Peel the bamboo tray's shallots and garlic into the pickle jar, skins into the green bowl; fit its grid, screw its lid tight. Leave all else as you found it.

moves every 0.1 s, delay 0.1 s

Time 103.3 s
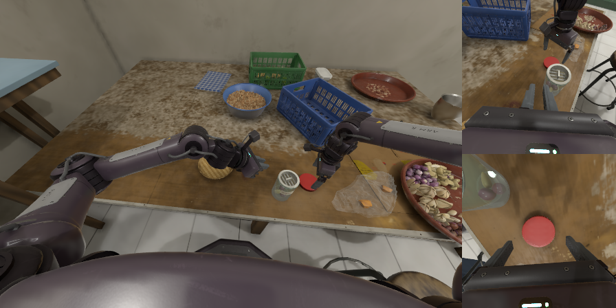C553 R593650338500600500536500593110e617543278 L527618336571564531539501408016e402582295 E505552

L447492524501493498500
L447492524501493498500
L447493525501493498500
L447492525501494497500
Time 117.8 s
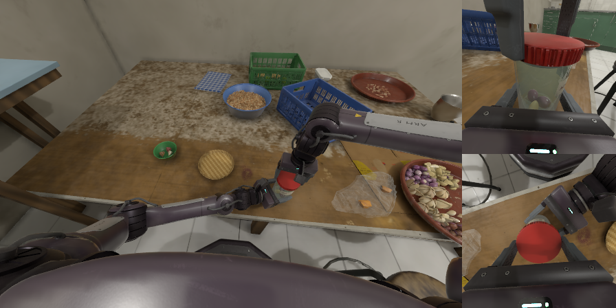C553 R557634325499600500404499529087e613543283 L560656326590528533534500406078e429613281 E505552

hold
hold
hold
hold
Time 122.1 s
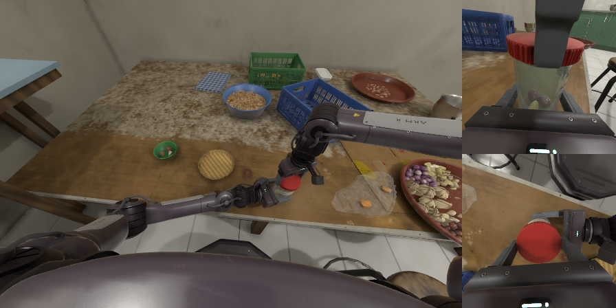C553 R557634325500600500404500471087e612540284 L560656326592528528529500404078e429612282 E505552

hold
hold
R500501500500507501523 L499499501500494500532
hold
hold
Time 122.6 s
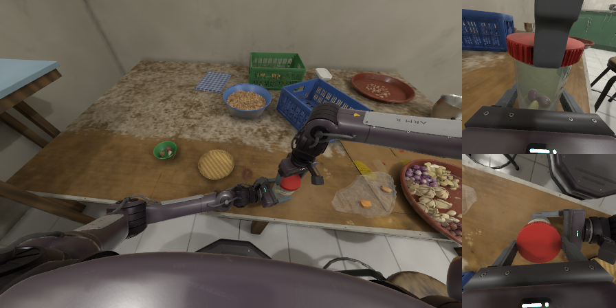C553 R557634325500600500404500471087e612540284 L560656326592528528529500404078e429612282 E505552

hold
hold
hold
hold
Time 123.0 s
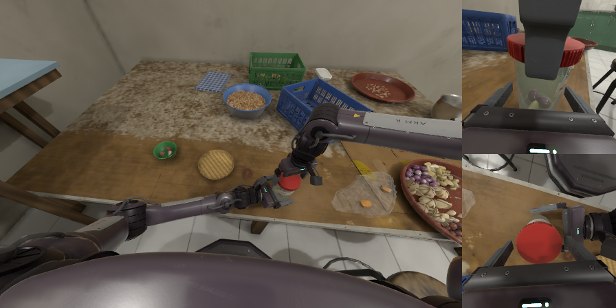C553 R557635325500600500403499476110e612541284 L560656326591528531533500405110e429612281 E505552

hold
L500499500
hold
hold
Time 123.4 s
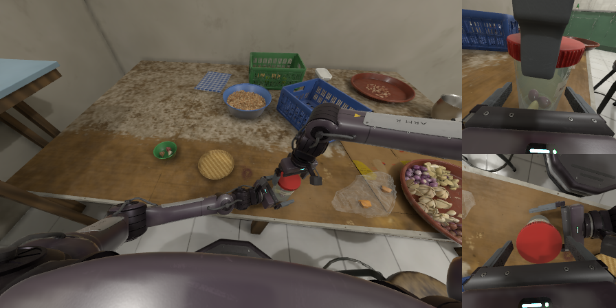C553 R557635325499600500403499477110e612541284 L560656326590528533534500406110e429613281 E505552

hold
R500496500e498494501 L496499499
R500491500e498489500 L491499497
R499484499e496486500 L484499494
R499478499e497484498 L478500491
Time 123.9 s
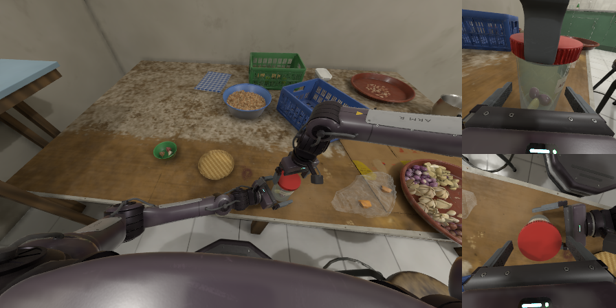C553 R557632325499600500403499477110e612538283 L558656326590528533534500406110e427613280 E505552

R500476498e499484496 L474499490
R502476496e499483494 L474497490
R506478492e503484489 L475491491
R511479487e508488484 L474484490
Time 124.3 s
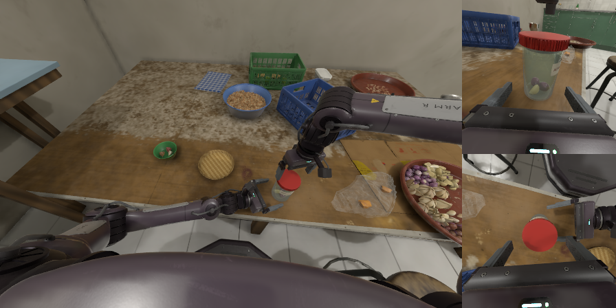C553 R558622324499600500403499477110e612531281 L547655321590528533534500406110e417610277 E505552

R516480482e512486477 L474476490
R520483478e515491473 L476469491
R519487479 L479469493
R515491482 L484476494
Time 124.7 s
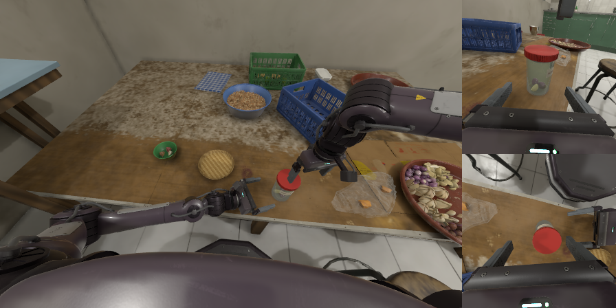C553 R566614316499600500403499477110e618526270 L536644318590528533534500406110e404604275 E505552

R509494489 L491485496
R503497496 L496493498
R500499499500500499500
L500500500
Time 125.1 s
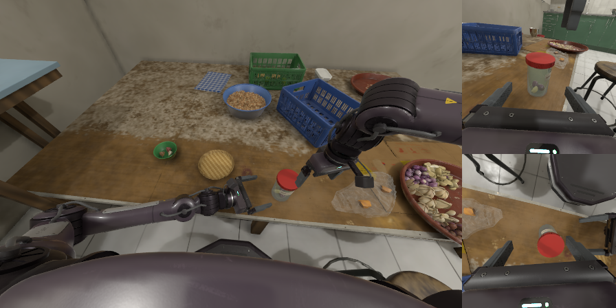C553 R569612313499600500403499477110e622527264 L532638316590528533534500406110e399600273 E505552

hold
hold
hold
hold
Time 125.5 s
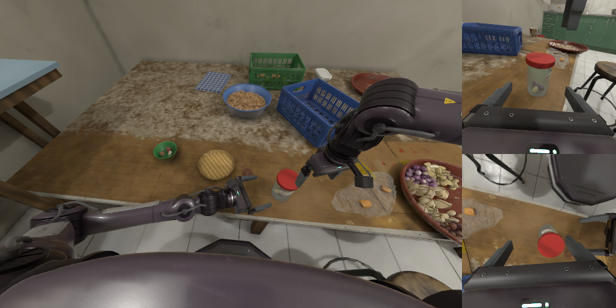C553 R569612313500600500403500477110e622527264 L532639316590528533534500406110e399600273 E505552

hold
hold
hold
hold
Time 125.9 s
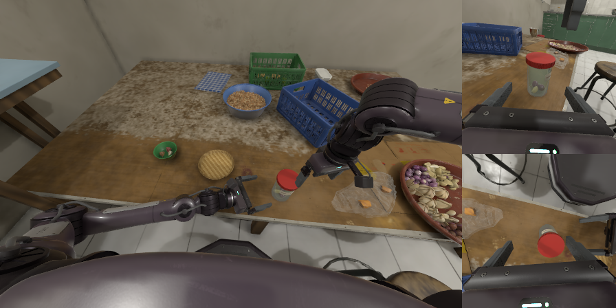C553 R569612313500600500403500477110e622527264 L532639316590528533534500406110e399600273 E505552

done
